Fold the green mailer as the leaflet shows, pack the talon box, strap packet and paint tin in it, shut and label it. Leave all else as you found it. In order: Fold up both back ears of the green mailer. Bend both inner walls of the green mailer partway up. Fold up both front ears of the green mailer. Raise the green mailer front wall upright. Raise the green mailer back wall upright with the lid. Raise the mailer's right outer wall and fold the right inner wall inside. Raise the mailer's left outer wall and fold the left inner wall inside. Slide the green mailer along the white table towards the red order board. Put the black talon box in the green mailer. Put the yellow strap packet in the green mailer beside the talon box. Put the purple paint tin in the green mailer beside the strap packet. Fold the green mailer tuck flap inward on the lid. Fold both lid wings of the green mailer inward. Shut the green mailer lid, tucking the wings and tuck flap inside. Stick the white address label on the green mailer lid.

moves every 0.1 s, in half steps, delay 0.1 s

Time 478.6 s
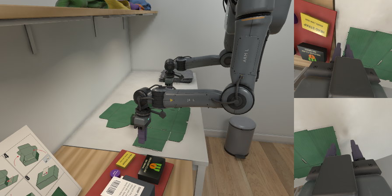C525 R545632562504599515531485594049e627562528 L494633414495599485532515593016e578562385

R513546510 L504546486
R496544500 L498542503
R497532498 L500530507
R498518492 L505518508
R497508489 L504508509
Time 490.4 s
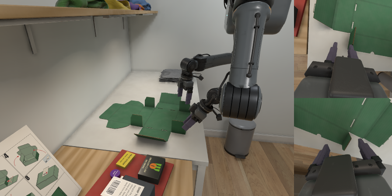C525 R554618499494600502468497595094e643559525 L545625438442580515530504595036e564552360

R495500481497486501500 L509502508506502513500e528506503
R494500482497486501500 L510502506505502510500e527506502
R494500482499486502500 L507502507507500511500e524506503
R489508468496474502500 L502510515510500518500e531508510
R483520445491452504500 L492526528514502527500e546514521
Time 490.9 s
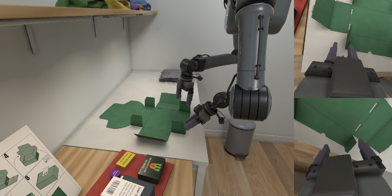C525 R552619493493600498452499588094e641559523 L547626441432570521531502595036e572554362

R479536431488436504500 L473544533511502523500e546514528
R480554434488432504500 L443558531507502511500e520512529
R478564440487432506500 L441548523
R481570444487432506500 L468522511
R490556456489448503500 L496506500
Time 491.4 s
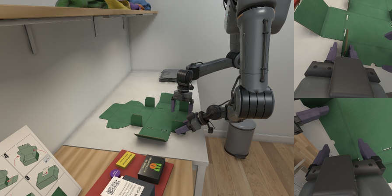C525 R547632477494598484412503548094e633561517 L536637447425561525532500595036e577557368

R496526479494476501500
hold
hold
hold
R500508500500500500500 L499498502498500496464
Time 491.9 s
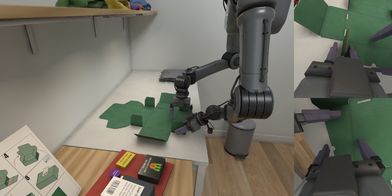C525 R546637472497598479405503532094e626562517 L537637447425561526532500595036e576557368

R501518503 L501498503495498492500
R501520503
R502516501 L502498501499500497500
L500498500498500492500
L496498500496500483500
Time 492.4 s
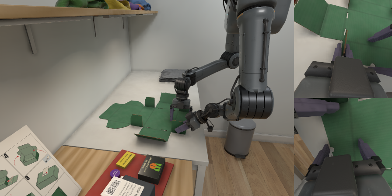C525 R546640473495598480405502532094e625562520 L537637447429566523531501595007e576556367

L493494503492500471500
L491494504488500462500
L487492506485500456500
R503508499 L486492508484500453500
R503504499 L485492509485498456500
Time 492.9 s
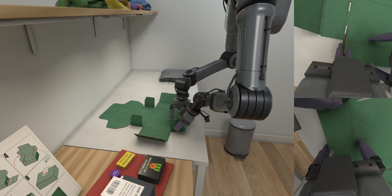C525 R546640473495598480405501532094e625562520 L535635448457589514532500595007e569553361

R503498499 L485494509487498459500
R502492501 L485494509488498462500
R491492504 L486496503485498460500
R478494505 L485498498482498456500
R468498511 L487500499483498455500
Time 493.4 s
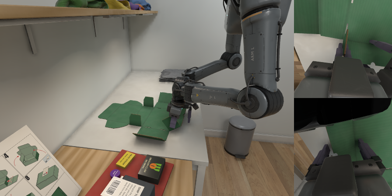C525 R544639474496598479405503532094e624563518 L531633450494600502532500595006e589560379

R462500512 L487504502483498452500
R468504511 L489504503486500458500
R481512507 L496506502492500479500
R496514500 L501508498496500495500
R503508499
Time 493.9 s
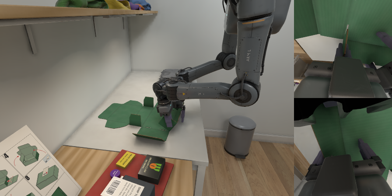C525 R537640476496598480405503532094e618563516 L529632450521598494532499595006e589562401

hold
hold
L503508499498500499534
hold
hold
hold
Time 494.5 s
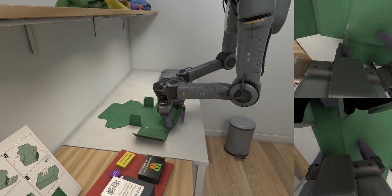C525 R537640476496598480405502532094e618563517 L529632450520598493532500595007e589562401

hold
L496498500
hold
hold
L496488502501500503500
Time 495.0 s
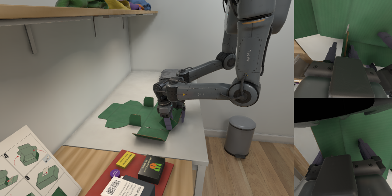C525 R537640476495598480405502532094e618563518 L529633450521597493532500595040e588562401

L491464504502500508500
L485444505504500512500
L482440506505500515500
L486452503504500512500
L494476501503500507500
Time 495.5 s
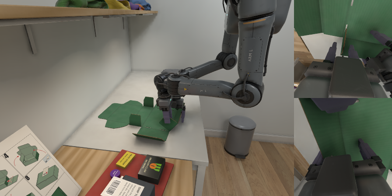C525 R537640476495598480405502532094e618563518 L526623451513599496532500595040e590562398

hold
hold
hold
R503508499498498499460 L463498510502538501540
R503508499498498499460 L428496521503576502540
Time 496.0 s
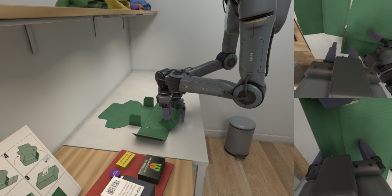C525 R537640476495598480405501532094e618563518 L523620452509600496542500591040e588562399

R506508499499498497460 L411494530505588503540
R506508499498500499460 L418498527505590503540
R507508500498500499460 L418500527507590504540
R507508500501500498460 L418500527508590502533
R504508500501500498460 L417500528505590503500
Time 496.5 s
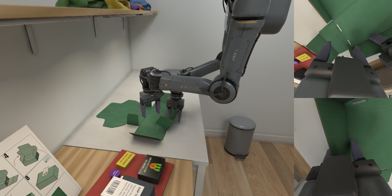C525 R537640476493598480405500531044e619563519 L501619459503600496594498535080e572562408

R507508500498500499465 L421504529505586503500
L436528524505572503500
R509510496 L452554517505554503500
L475584506502530501500
L493600500
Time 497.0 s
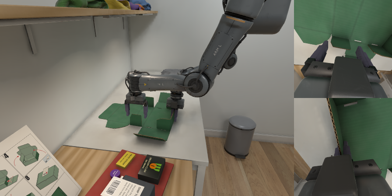C525 R537640476492598481405499532007e619563520 L483630466500600500595500468092e546556410

L503570495
L503524495
hold
hold
hold
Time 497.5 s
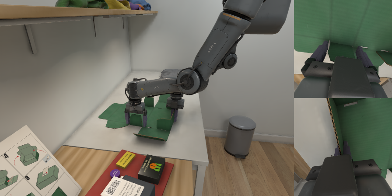C525 R537640476492598481405499532007e619563520 L483638466500600500595500468092e543555409

hold
L505502496
hold
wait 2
R504510500 L497500501500500500460
R502510501 L495500504500500500460
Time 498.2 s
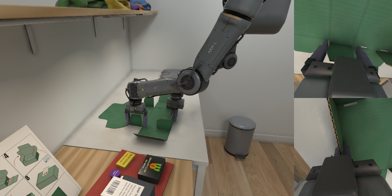C525 R537640476492598481405499532007e619563520 L483639465500600500595500468092e543555409

L495498504502500504460
R500510500 L499496502503500511500
L500490496508498529500
L505484496516498547460
R502510501 L515486495519500554460
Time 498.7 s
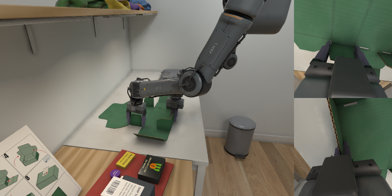C525 R537640476493598480405500531007e618563519 L482637466484599504594517470070e547557396

L517488496519502554490
L518492494514502539490
L512500496507502516490
hold
L507506500500500500500
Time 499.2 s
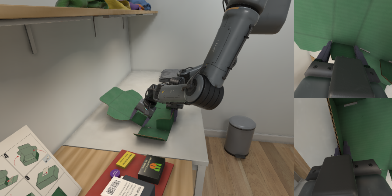C525 R537640476493598480405500531007e619563519 L484634465453587515582550473070e545553379

hold
hold
L513502498506502518524
L519498495510502530500
L534494490501502503500
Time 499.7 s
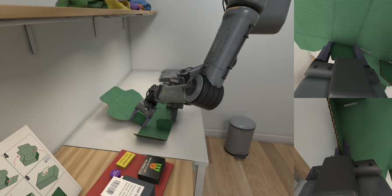C525 R537640476493598480405500531007e619563519 L485633465447583517579555474070e544553378

L544492490489500465500
L540480489484500453500
L537476485483502452500
L537476483483502452500
L539476482483500452500
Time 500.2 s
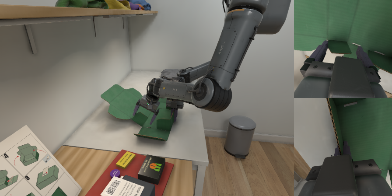C525 R537640476493598480405500531007e619563519 L493627463471595510590531470094e557559385

L546476479481500451500
L556486478486500461500
L559500480
L555512480
L548518483
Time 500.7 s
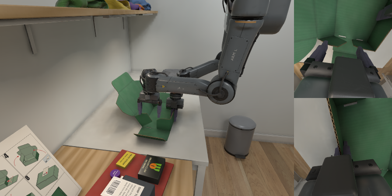C525 R537640476493598480405500531007e619563519 L504620459498600501595503469094e574563404

L536520487
L524520491
L513520494
L507520497
L503520499
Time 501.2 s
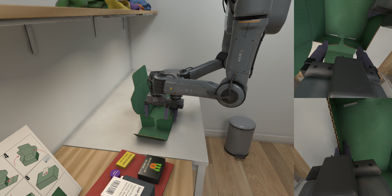C525 R537640476493598480405499531007e619563520 L511622457497600501595503469093e577563400

hold
hold
R502504501501502498540 L503520499497500493483
R502496501501502498540
R502488501500502500540
R502474501500500500540 L503520499
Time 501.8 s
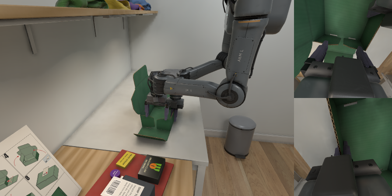C525 R537640476493598480405500531007e619563519 L511622456497600501595503469093e577563401

R502432501500500500540
R502402504502502501531
R504404535511504509500
R508422571520504517500
R510452591526504523500
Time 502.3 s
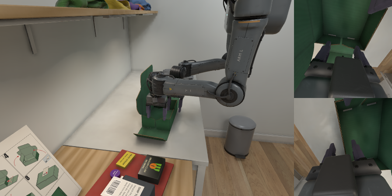C525 R537620481488598486406493532054e627562516 L511623456500600500595500469076e577563403

R510478591526504526500
R509490588526502523500
R509494576521502520500
R508494564517502518500e458434634
R507494561518502516500e450430612
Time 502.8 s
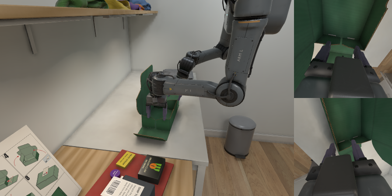C525 R539614502469595507410468531054e624553555 L511623456500600500595500469076e577563403

R507496568514508516500e448426595
R506498593506526518500e471426581
R501502609494542517500e511440558
R495506603479554515500e550468529
R489510594469560512500e572492505
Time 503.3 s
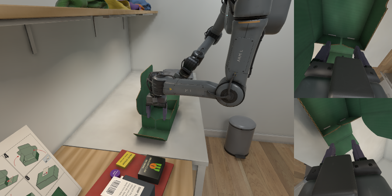C525 R540613525457588522424452543054e616534580 L511623456500600500595500469076e577563403

R490514597465566511500
R488512608459574513500
R488516610457578513500
R487524605457578513500
R487546579458578514500
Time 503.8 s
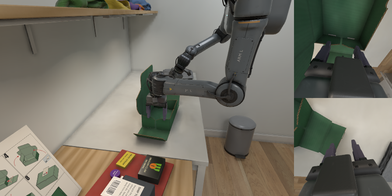C525 R537618555460590517483474595054e634533578 L511623456500600500595500469076e577563403

R491570549458578514500
R497560520470556510500e503530469
R500526507488524504500
hold
hold
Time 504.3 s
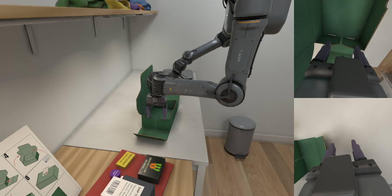C525 R535629565460591513531500595054e635539573 L511623456500600500595500469076e577563403

hold
hold
R501534498
R501560494
R495538471500502500500
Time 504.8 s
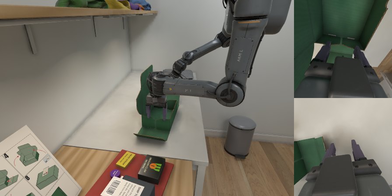C525 R535635565460591513530500595054e634541570 L511623456500600500595500469076e577563403

R485500448
R478476430
R475464419
R478454430
R481452444
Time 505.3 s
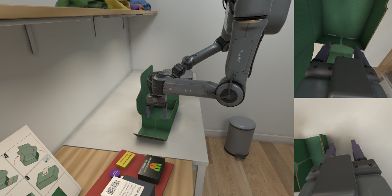C525 R530631548460591513531500595054e631546564 L511623456500600500595500469076e577563403

R484456450
R482462449499498502500
R482472449493496503500e490510486
R480482448485494505500e492512483
R480494448480490506500
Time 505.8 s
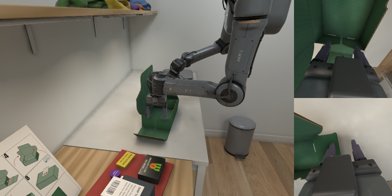C525 R526621535459591510529503596053e629549560 L511623456500600500595500469076e577563403

R480502445477488507500
R480506429480490506500
R481510416485492505500
R484514431
R486516458504502498500
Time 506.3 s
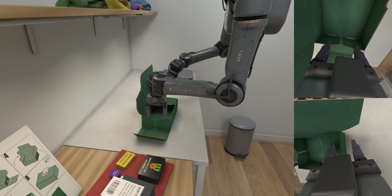C525 R520620518454588492521520596054e627553554 L511623456500600500595500469076e577563403

R484526481515508495500
R485534491519510495500
R491526499514506497500
hold
hold
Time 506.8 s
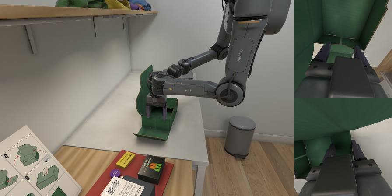C525 R517626512457590504527509596054e619555550 L511623456500600500595500469076e577563403

hold
R496522510503502502460
R493538519511506505460
R493538526516508505460
R493528526514506504500
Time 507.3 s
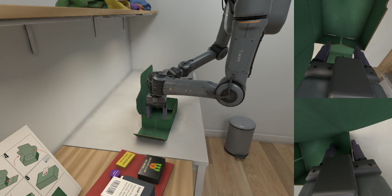C525 R516631515455589510529504596054e615555552 L511623456500600500595500469076e577563403

R493518524509504505460
R493510519504502505466
R495506509
hold
hold
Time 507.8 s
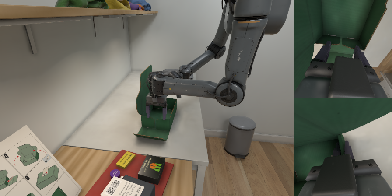C525 R515634518453587514531501595014e614554553 L511623457500600500595500469076e577563403

R498514503507504500497
R500522504510506499500
R498534503
R498544503507506500496
R501544503506504499497
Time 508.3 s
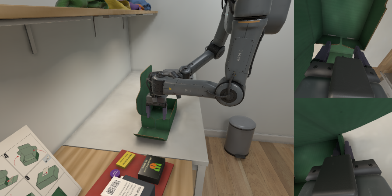C525 R514636519453587517531499595016e613554552 L511623457500600500595500469076e577563403

R502542501504504500500
R502540501
hold
R500528500
R500518500505502503496e486498503
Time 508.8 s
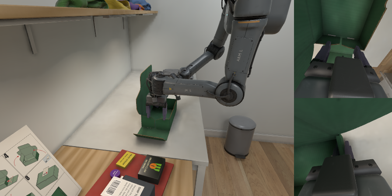C525 R514638519455587518532498595015e612555551 L511623457500600499595499469076e577563403

R500512500504502505508
R498506499
hold
hold
hold
R499508497502502504500
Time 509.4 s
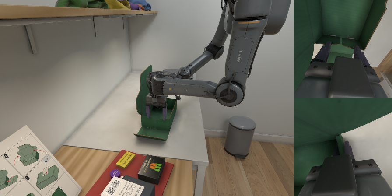C525 R514637519455587518532497595015e611555552 L511623457500600500595499469076e577563403

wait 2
R498508499502496504490 L502500497502500501478
R497508501500494504500 L500486496501500503500
L496480488501498517500
L493480481503496530500
R500510500 L494482475505498534500
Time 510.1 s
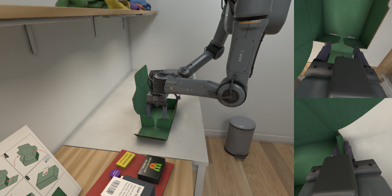C525 R514637519454587516530498595015e611555552 L511620456495600500595505469065e578563399

R500510500502498504493 L494480480507498535500
R502510501503498502494 L493478477507496535500
R501510503503500502494 L491484469510490530500
L486488461513482525500e407424407
L485488460515476521500e418424431
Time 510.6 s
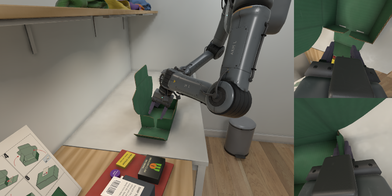C525 R514637519454587515529499596013e612554553 L508615447461592505589539477054e550547358

L481490451517468518500
L462500432526448504500e492456448
R502510501 L453512419537432493500e558488449
L450518413543424487500e583502457
L446518413543422487500e576506472
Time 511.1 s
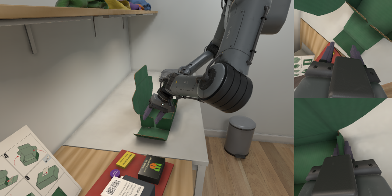C525 R514637519454587515529499596013e612554553 L499615430454588506585543530054e553537344

L445524417543422487500e564510488
L454536429543420487500e556518501
L468558452543420487500
L482570475540428489500
L493546489523456493500
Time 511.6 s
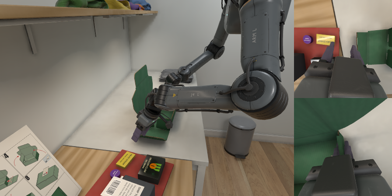C525 R514637519454587515529499596013e612554553 L488624413459591510546511588054e566542344

L498514496
hold
hold
hold
hold
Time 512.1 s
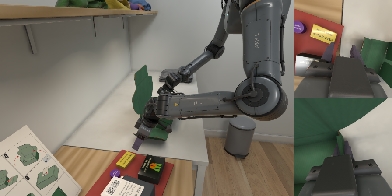C525 R514637519454587515529499596013e612554552 L487629412460591512528500596054e569545348

L498500499
L497498501
hold
hold
L502504501
L500518507
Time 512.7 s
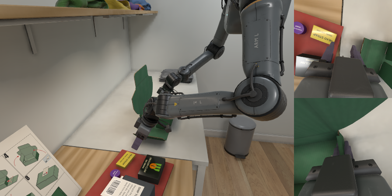C525 R514637519454587515529499596013e612554553 L486629412460591512529500596054e569545348

L501530517
L507532530
L513524543
L519498561
L532478585
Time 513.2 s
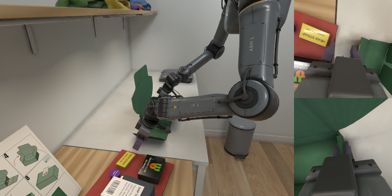C525 R514637520454587515530499596013e612554553 L487633420459590512528500596052e568549354

L534470589
L527470566
L516462547497498501500
L514460549500500500500
L515470552506504499500e497510520
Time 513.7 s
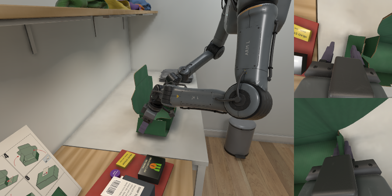C525 R514637520454587515530499595013e612554553 L493624437460591512529500596054e568552359

L514480553514506497500e507512523
L512490552519510495500
L515498556523510493500
L525504567520510494500
L533508577515508495500
